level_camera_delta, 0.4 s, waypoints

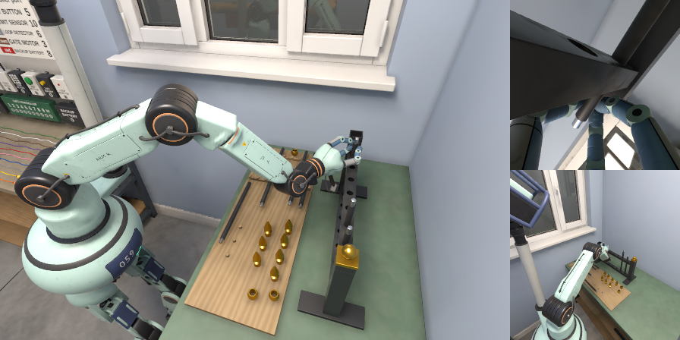R 273 533 687, 81 1 59, -59 0 81, 7, tips 0 -21 146, 5 4 146, -5 4 146. Base. Camera 787, -3 67 74, 100 5 0

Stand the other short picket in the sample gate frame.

R500504500501501500507t500522489i476486480m524484479 B500500500
